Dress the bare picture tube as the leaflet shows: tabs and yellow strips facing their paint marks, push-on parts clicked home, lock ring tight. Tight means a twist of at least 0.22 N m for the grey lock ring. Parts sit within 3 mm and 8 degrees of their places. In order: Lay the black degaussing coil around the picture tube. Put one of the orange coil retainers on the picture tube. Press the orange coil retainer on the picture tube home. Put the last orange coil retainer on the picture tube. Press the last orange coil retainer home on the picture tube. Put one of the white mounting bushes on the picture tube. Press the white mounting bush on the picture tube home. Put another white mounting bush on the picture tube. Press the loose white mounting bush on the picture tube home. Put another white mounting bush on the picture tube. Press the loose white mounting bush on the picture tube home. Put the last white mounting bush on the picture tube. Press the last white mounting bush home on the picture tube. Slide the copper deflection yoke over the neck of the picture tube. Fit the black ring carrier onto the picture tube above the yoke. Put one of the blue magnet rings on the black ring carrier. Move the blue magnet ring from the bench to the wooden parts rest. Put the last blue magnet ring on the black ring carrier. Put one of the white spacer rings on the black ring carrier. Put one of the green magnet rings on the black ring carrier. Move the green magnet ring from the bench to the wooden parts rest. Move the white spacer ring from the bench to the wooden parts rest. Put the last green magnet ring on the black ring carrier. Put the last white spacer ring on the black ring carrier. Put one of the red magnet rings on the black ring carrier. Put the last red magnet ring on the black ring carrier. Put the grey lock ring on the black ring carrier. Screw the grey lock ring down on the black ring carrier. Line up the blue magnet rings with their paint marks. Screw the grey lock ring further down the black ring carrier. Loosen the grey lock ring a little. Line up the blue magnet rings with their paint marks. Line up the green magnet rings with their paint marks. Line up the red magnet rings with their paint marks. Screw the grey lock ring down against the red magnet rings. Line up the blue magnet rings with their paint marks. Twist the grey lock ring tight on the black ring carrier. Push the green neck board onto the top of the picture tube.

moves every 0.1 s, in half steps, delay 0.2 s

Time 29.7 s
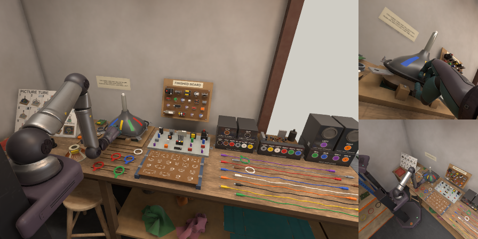C528 R407663503517559579528420554005t517532606i518562608m507543573r490540564l479539558e387569456

R496470467489498504500
R496446467477496507500
R497420471461494511500
R498404477450492515500e484306386
R501398485443492518500e487294351
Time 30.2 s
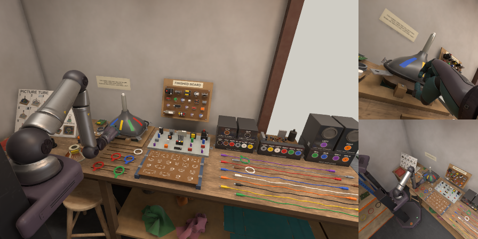C528 R405658498514565575529425559005t517532606i518562608m507543573r490540565l478539559e387556451

R500404489439492519500e493314333
R503428490451494512500
hold
hold
R501494497
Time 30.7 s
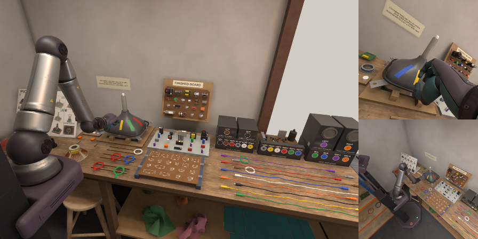C528 R405641495503588548532454583005t517532606i518562608m507543573r490540565l478539559e385524425

hold
hold
hold
Rt500497504i499504505
Rt500487514i497516515
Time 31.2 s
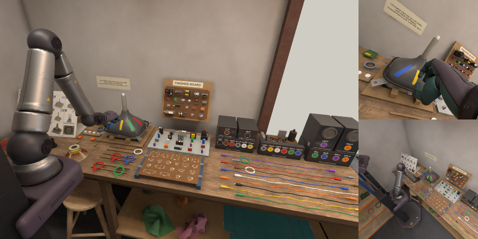C528 R405640494502589545532457584005t517532606i518562608m507543573r490540565l478539559e385523424

Rt501473518i497532517
Rt500466513i499537509
Rt499470504i500524501
Rt498482499i501512498
Rt498491498
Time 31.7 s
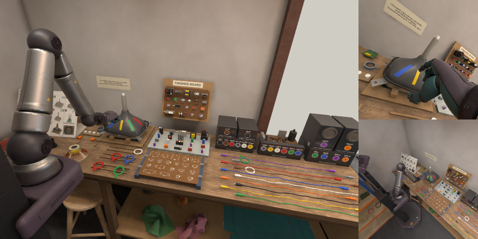C528 R405640494502589545532457584060t517497625i515602625m507543574r490540565l478539559e385523424

hold
hold
R517484500500496500500t500517502i500488502
R535466502498492501500
R557448510497486499500t500515501i500487501
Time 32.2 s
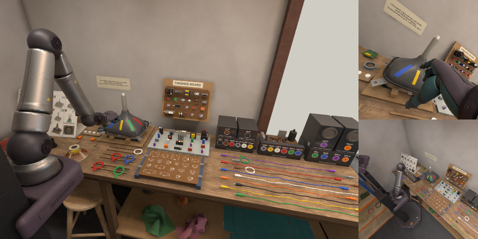C528 R405640494502589545532457585067t515491624i515603625m507543574r490540565l478539559e385523424

R573440521497480497500t500510500i500489500
R584440540496476495500t500510500i500489500
R591446559494472496500t500512500i500489500
R594458582493470494500t500511500i500489500
R593472601495470493500t500509500i500489500
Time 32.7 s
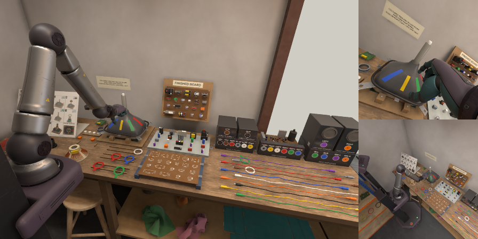C528 R418630500497591542519459589034t516513625i515583626m507543574r490540565l478539559e396519415

R588492618495470493500t500510498i501488498
R581508632497470493500t500501500i500496500e578574569
R571526640497470493500t500511497i501487497e567594585
R559540642497468493500t502526492i503473491m500500497r500500498l501501498
R545554639497468493500t499498500i499503500m500501501r500500501l500500501
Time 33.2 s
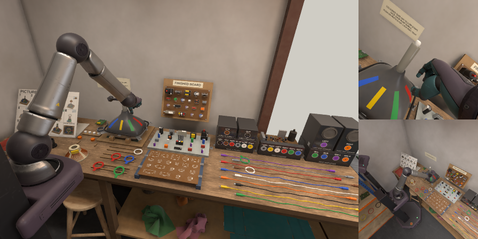C528 R436628523493592538499462592016t515524624i516568625m507543574r490540565l478539559e412529424

R534566633497468493500
R519576617497470493500i498518505
R508582600497474493500
R497582576500478494500
R489576554500482496500
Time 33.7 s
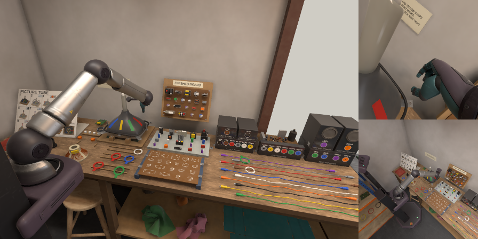C528 R444641549490594534478465591019t514523624i515571625m507544574r490540566l478539560e419556443

R486554531
hold
hold
hold
hold
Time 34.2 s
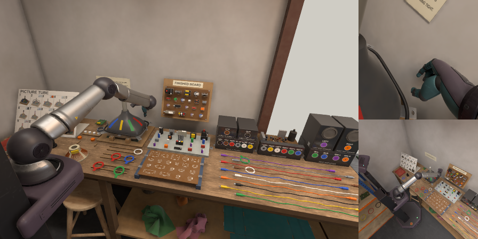C528 R443651556489594533471466589020t514522624i515571626m507544574r490540566l478539560e420570449

hold
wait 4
R497512499
R497524499
R497532499
R500528500
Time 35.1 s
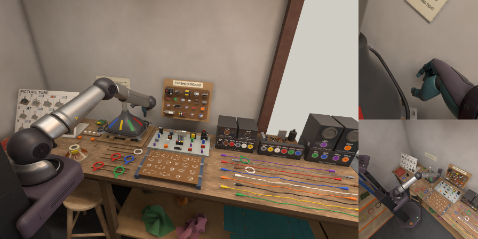C528 R442653556489594533471465589020t514522624i515571626m507544574r490540566l478539560e420571449

R499522498
R499516498
R498510494
R497502493
R496500489
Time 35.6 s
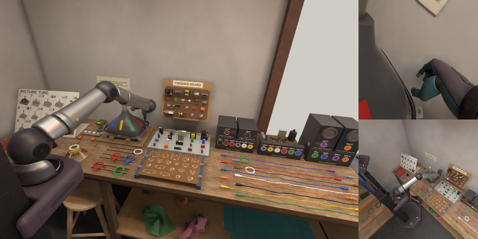C528 R442658556489594533471466589020t514522624i515571626m507544574r490540566l478539560e421575449

R496498489
R496498489
hold
R500498500
R505496509t501500501
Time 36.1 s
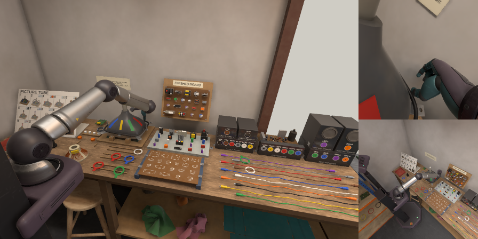C528 R441658555489594533471465589020t514522624i515571626m507544574r490540566l478539560e421573449

R506484510
R505470507
R501452502
R499446498
R499458498
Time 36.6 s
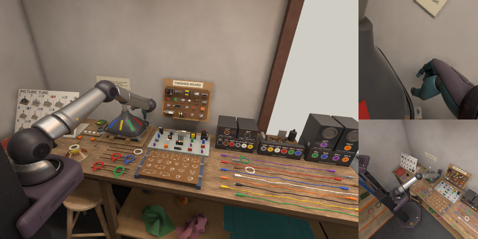C528 R442654556489594533471465589020t515522625i515571626m507544574r490540566l478539560e420572449

R499474498
hold
hold
hold
hold
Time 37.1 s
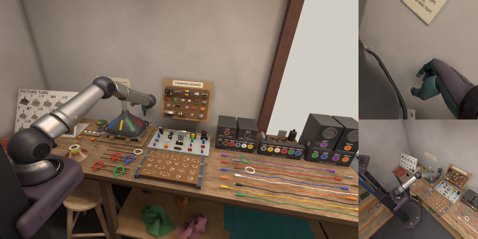C528 R442649556489594533471465589020t515522625i515571626m507544574r490540566l478539560e419569449

R513502491
R526508484
R538512477
R540512476
R531508481
hold
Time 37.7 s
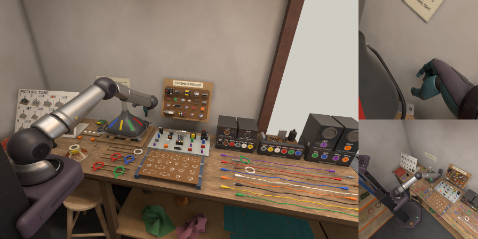C528 R447651554489594533471465589020t515522625i515571626m507544574r490540566l478539560e422570448

hold
hold
hold
R501512497499500498500
R501524497e509520501
R501532497
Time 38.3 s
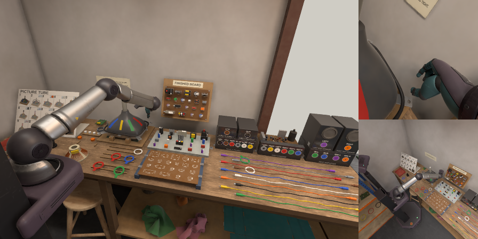C528 R449651552489594533471465589020t515522625i515571626m507544574r490540566l478539560e423571447

R501528497
R499522498
R499516496
R496510495
R495502493
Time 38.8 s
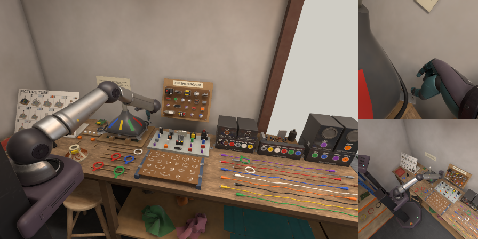C528 R449657552490594532470466589020t515522625i515571626m507544574r490540566l478539560e425575447

R493500492
R492498490
hold
R495498493
R502498499
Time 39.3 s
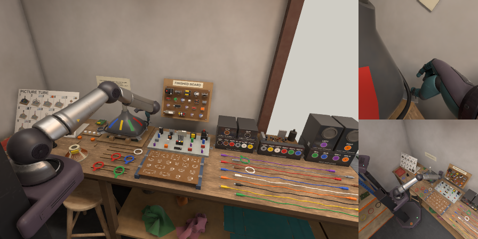C528 R448658551490594532470466589020t515522625i515571626m507544574r490540566l478539560e424573447

R507496506
R507484508
R506470504
R503452501
R499446498
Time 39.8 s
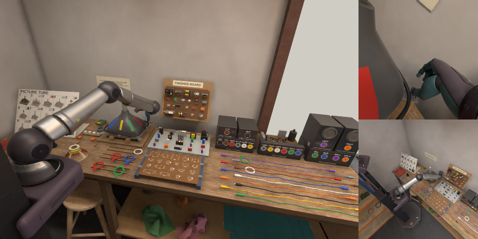C528 R449657552490594532470466589020t515522625i515571626m507544574r490540566l478539560e424574447

R499456498
hold
hold
hold
hold
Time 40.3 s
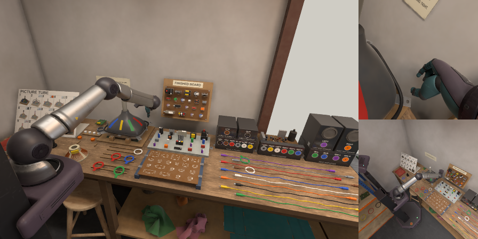C528 R449649552490594532470466589020t515522625i515571626m507544574r490540566l478539560e423569447

hold
R507498478
R515498456
R523500433
R525504422
R525510420
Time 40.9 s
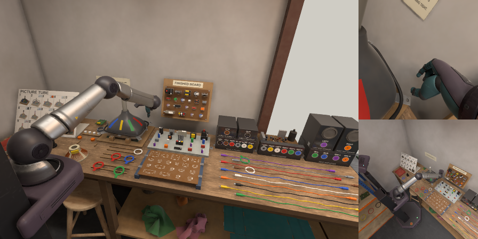C528 R451649549490594532470466589020t515522625i515571626m507544574r490540566l478539560e424565445

R521514427e529470470
R512512448
hold
hold
hold
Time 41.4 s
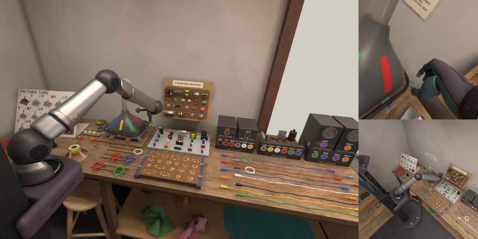C528 R455651535490594533470466589020t515522625i515571626m507544574r490540566l478539560e429559439

hold
R500512496
R500524496
R499530496
R499528498
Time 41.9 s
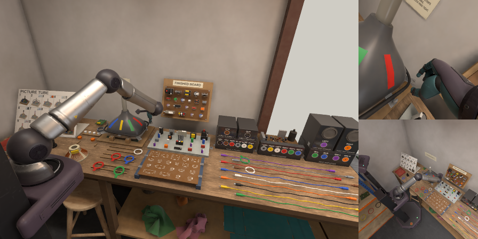C528 R455653534490594532470466589020t515522625i515571626m507544574r490540566l478539560e429560439

R499522498
R499516498
R496508500
R493504498
R489500500
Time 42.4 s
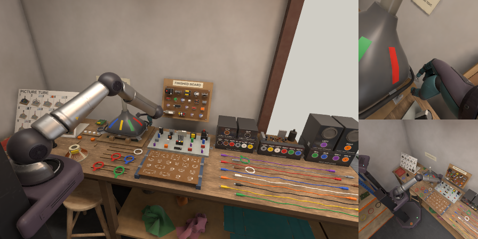C528 R455657534490594532470466589020t515522625i515571626m507544574r490540566l478539560e430563440

R487498501
R487498501
hold
R503498497
R513496495
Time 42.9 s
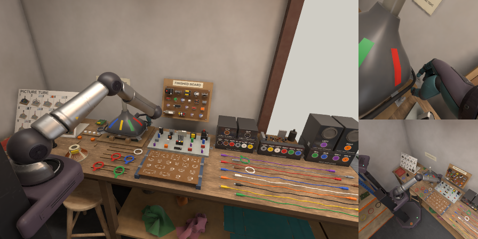C528 R453658535490594532470466589020t515522625i515571626m507544574r490540566l478539560e429562440

R516484496t500500499
R509468496
R504452499
R499446498
R499458498
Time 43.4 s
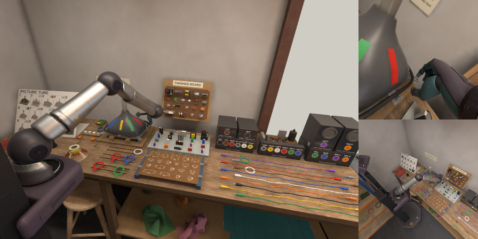C528 R455654534490594533470466589020t515522624i515571626m507544574r490540566l478539560e429560439

hold
hold
hold
hold
R488486475
R475476447497502497500
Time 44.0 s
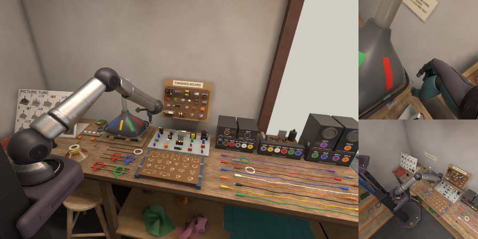C528 R455649534490594532470466589020t515522624i515571626m507544574r490540566l478539560e428557439

R457462416495504493500
R441454396492506490500
R423452384491506488500e447380430
R408452379491508487500e437380421
R392460381488508485500
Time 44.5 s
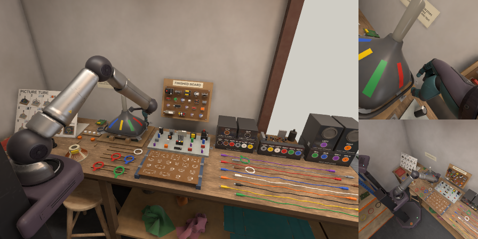C528 R447642520495595530472470591020t515522624i515571626m507544574r490540566l478539560e422540430

R377466391488508485500
R360480410486508486500
R349492430486510486500
R338508453486510486500
R333522472486508486500
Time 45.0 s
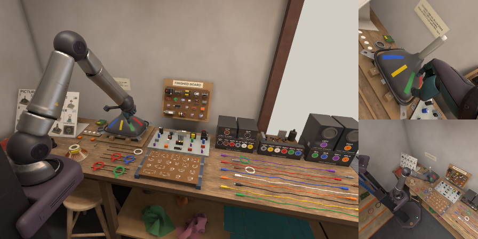C528 R422636501506597523475479595020t515522624i515571626m507544574r490540566l478539560e406521416

R334536491486508486500
R339546506488508485500e359516535
R346558517488510485500e343534543
R352568523488510485500e327554545
R364576525489510487500e321570541
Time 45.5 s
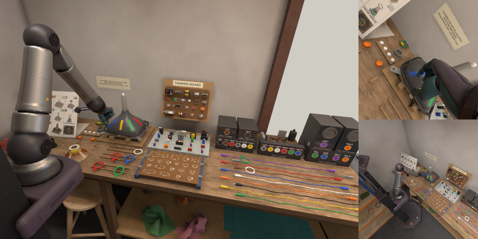C528 R391644499516598513479490597020t515522624i515571626m507544574r490540566l478539560e381521420

R380580527489508487500e329582534
R404580522492506490500
R427574517495504491500
R457554510
R478530504499502498500
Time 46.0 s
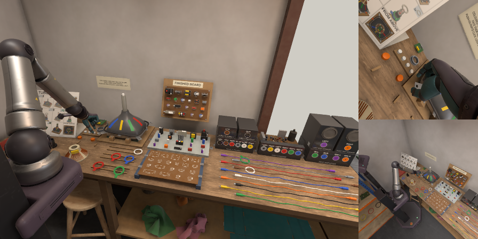C528 R368659505524597504484499599020t515522624i515571626m507544574r490540566l478539560e351535428

R494510500
hold
hold
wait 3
R504498499
hold
